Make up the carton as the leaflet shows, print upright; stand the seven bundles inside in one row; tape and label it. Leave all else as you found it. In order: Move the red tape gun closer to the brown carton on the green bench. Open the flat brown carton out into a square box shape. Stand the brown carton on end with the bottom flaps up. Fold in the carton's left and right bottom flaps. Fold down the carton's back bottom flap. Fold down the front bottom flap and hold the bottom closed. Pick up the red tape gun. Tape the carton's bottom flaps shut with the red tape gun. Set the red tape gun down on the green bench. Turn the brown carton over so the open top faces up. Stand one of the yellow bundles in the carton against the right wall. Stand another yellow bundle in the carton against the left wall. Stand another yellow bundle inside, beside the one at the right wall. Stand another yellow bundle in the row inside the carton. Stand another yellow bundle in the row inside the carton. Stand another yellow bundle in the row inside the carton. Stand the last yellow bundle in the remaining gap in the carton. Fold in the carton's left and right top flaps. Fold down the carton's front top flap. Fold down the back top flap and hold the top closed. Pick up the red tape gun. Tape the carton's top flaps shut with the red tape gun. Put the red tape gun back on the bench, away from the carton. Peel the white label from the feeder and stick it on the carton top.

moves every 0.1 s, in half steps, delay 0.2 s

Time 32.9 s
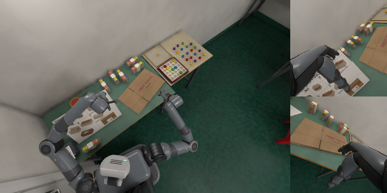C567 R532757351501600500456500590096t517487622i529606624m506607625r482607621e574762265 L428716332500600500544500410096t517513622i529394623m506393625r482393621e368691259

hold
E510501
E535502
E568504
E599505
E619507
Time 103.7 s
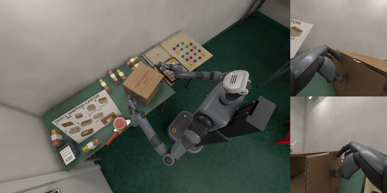C567 R515763429416546471446435553028t516516623i526577625m506544575r487540567e654772416 L469764362523543587577547457028t516484623i526424625m506456575r487460567e537759244

R480450488480494470500 L496450497478498471500
R481454490481494467500i500499500 L497452499477498469500
R481458490480496465500t503500501 L496454497479498468500
R479460490478496466500 L496458497479498468500
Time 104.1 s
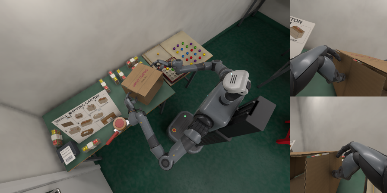C567 R512754428425555463435452559028t516516623i526577625m506544575r487540567e653755432 L468756361530548582584527453028t516484623i526423625m506456575r487460567e529742238

R479464490479496468500 L494464497479498468500t502500501
R479468490481496467500e458360519 L493468495479498468500
R479474490481496467500 L493474495479498468500t503500501
R478478493481496467500 L493480495479498468500
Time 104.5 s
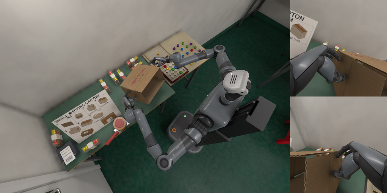C567 R509747427441564451425479563028t516516624i526576625m506544575r487540567e646725445 L466748359541552575588498453028t516484624i526423625m506456575r487460567e523727238

R479484495480498465500 L492486493479498468500
R478488493481498467500t503500500 L491492491479496468500
R479496490481498467500 L491496491481496467500
R479502490483496466500 L493502490481496467500
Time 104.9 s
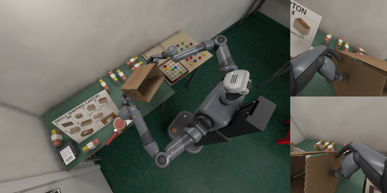C567 R505743425458568440422507562028t517516624i526576625m506544575r487540567e636700444 L464744357553552567585471456028t517484624i526423625m506456575r487460567e519721243

R479506490483496466500 L493508490481496467500t503501499
R481512490481496467500t502500499i500500501 L490514489479496468500
R482518487481496467500 L492520488481496467500
R482524487480496465500 L494524489480496465500t501500500
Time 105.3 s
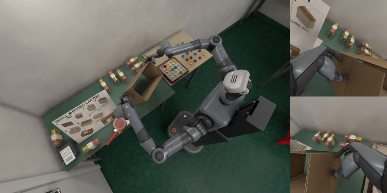C567 R501744424476566429426534557027t518516624i526576625m506544575r487540567e624697441 L462745354563547561576445465028t517484624i526423625m506456575r487460567e514720248

R481530490483498466500t501499500 L494530489480498465500
R483534489483498466500i500499499 L494534488481498467500
R482538487483496466500t500499501 L494540488481496467500
R485540488482496469500 L496540488482496469500
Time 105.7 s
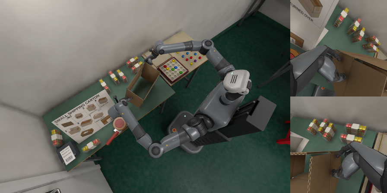C567 R499749422492560421435557550027t518517623i526577626m506544575r487540567e610701436 L461750351572540557562426474028t518484623i526423625m506456575r487460567e510722256

R492526488488498481500 L499526494488498481500t500501500
R499508494496498493500t499499500 L501508497495500494500
R506500503503498496500 L499496494497502499500
R509498513505496497500t499500500 L495496487496506502500t501500501
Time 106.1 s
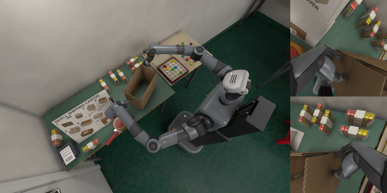C567 R496756420505550414447575541028t518515624i526576625m506544575r487540567e595706427 L460758349578531554546412485028t517484623i526423625m506456575r487460567e508725263

R509498522509492495500 L487500480493510504500t500500501
R510498524511488494500 L484500477491514505500t499500500
R508498516507492496500t500501500 L490498485
L497498495
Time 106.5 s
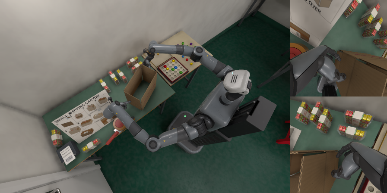C567 R498756423510554417448574542028t517515624i526576625m506544575r487540567e593706425 L458757345580535549546412486028t518485624i526423625m506456575r487460567e507724265

hold
hold
hold
Le498516505
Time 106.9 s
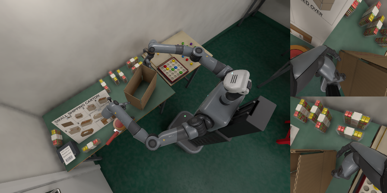C567 R499755424513556418447574542028t517516624i526576625m506544575r487540567e592706423 L458757344581536546546413486028t517484623i526423625m506456575r487460567e506723267

R500500500 Le500528509
Le502536512
Le503534514
hold
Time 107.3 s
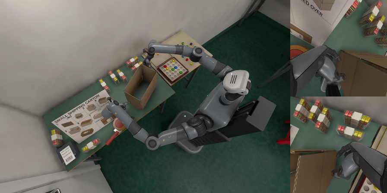C567 R499756424513556418447574542028t517516624i526576625m506544575r487540567e592706423 L457757344581536546547413486028t517485623i526423625m506456575r487460567e506727267

Le499510507
hold
hold
hold
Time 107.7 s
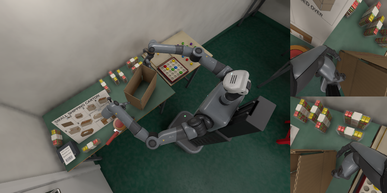C567 R499756424513556418447574542028t517516624i526576625m506544575r487540567e592706423 L457757344581536546547413486028t517485623i526423625m506456575r487460567e507731269

R509466500504480521500e529480526 L505474497492510524500
R520432499506462542500 L512450496487520549500
R529418499507456548500 L518438495487524558500
R528424497507456548500 L521438496486522557500
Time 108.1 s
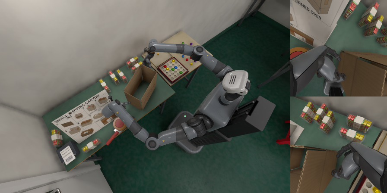C567 R500751424515559421436567537028t517516624i526576625m506544575r487540567e594704425 L457754343578547541556418486028t517485623i526423625m506456575r487460567e507731268

R520434494505458549500 L515442494486522555500
R515444490506458551500 L513446495486522555500
R514448488506458551500e533504521 L516446496487522557500
R516452487506458551500 L520446494487522557500
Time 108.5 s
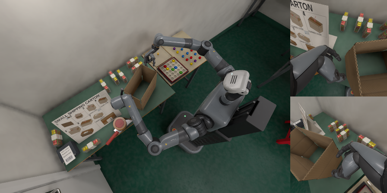C567 R505736424516569429408536515028t517516624i526576625m506544575r487540567e607701434 L460742341556580522583447481028t517485623i526423625m506456575r487460567e508723260

R514458484506458551500 L520450494487522557500
R512468480508458550500 L518460495487522554500
R506472477508460550500 L516486501489518544500
R501474472507460553500 L514508506492512531500
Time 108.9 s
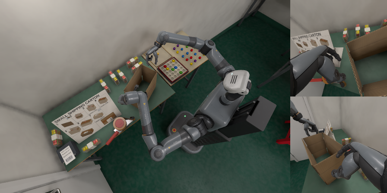C567 R508726421508578438401498485028t517516624i526576625m506544575r487540567e613704438 L463732340519598507594484470029t517485623i526423625m506456575r487460567e511716253

R499478467509460552500 L509512504495506516500
R494482463511460551500e487524496 L503506501
R489482456511462551500e479518490
R482480448511462551500e468520483
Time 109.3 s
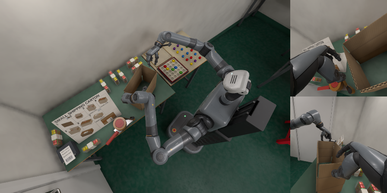C567 R508721415494583444418463455028t517516624i526576625m506544575r487540567e614710439 L465732340499600500593501463029t517485623i526423625m506456575r487460567e514714248

R477476442513462552500e459516476
R474476441512464550500e457508473
R482488462508478529500
R494496488503492510500
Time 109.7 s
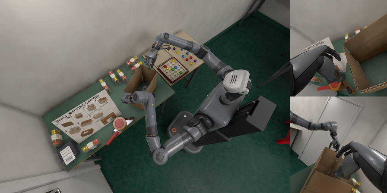C567 R503716404477582447454443432028t517516624i526576625m506544575r487540567e608714435 L465732340499600500593501463029t517485623i526423625m506456575r487460567e514713248

hold
R502500504 L501498502
hold
hold
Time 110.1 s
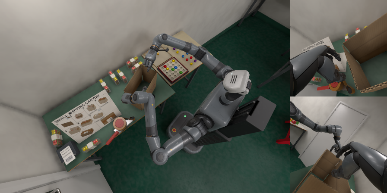C567 R501715400473581447464441428028t517516624i526576625m506544575r487540567e603714433 L465732340499600500593501463029t517485623i526423625m506456575r487460567e515713247

Rt500498500i500503500
Rt499486501i502517499m500504513r500500505
Rt499467496i503533494m500525533r500510528
Rt500455487i504542487m500565537r497548547
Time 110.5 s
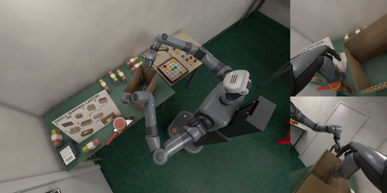C567 R501715401473581447463441428028t517516624i526577625m506544575r487540567e604714433 L465732340499600500593501463029t517485623i526423625m506456575r487460567e514713248

Rt501461483i504536484m500580520r494575537
Rt501476485i503523486m500561502r493576512
hold
Rt499484490m500512495
